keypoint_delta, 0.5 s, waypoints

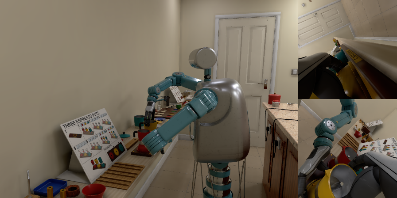R 9 395 1522, -2 100 1, -37 0 -93, 75, tips 16 3 125, 24 93 125, 6 92 125. L 14 507 1515, -76 34 56, -59 0 -81, 76, tips 15 -3 125, 23 -96 127, 6 -92 125. Base. Camera 551, 0 16 99, 100 0 0

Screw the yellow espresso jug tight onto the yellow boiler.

R499503500538500455470501550t502537496i498480500m500482498 L500501501508499512491500488t500458493i499514502m501522497 B500500500
